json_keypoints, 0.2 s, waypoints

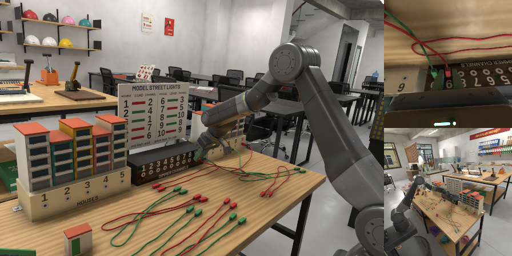R 745 -139 52, 50 0 -86, 0 100 0, 20. Base. Camera 49 663 466, 66 -71 -26, -71 -70 8
{"arm": {"points": [684.4, -139.1, 155.3, 744.8, -158.6, 51.5, 744.7, -118.8, 51.6]}, "base": [0.0, 0.0, 0.000]}

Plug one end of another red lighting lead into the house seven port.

{"arm": {"points": [666.2, -144.3, 183.4, 727.2, -159.3, 79.3, 724.3, -120.1, 79.4]}}
